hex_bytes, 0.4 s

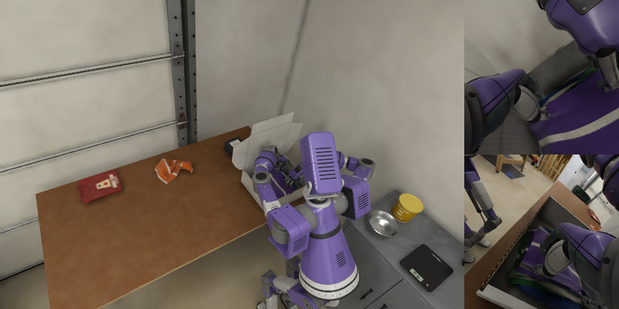R 484 1312 1093, 0 100 1, -86 0 -51, 26, tips 15 26 125, 21 67 126, 4 68 126, -13 68 122. L 415 1312 1218, 0 100 0, -86 0 -51, 26, tips 15 -26 124, 21 -68 125, 4 -68 125, -13 -68 122. Base. Camera 1390, 5 70 71, 100 -8 0

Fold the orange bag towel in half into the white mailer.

832835582800800800B118027DA7FE80081080080081D80180081B800834834585800800800A877FE8207FF8007D78008007D78008007E1800800800800
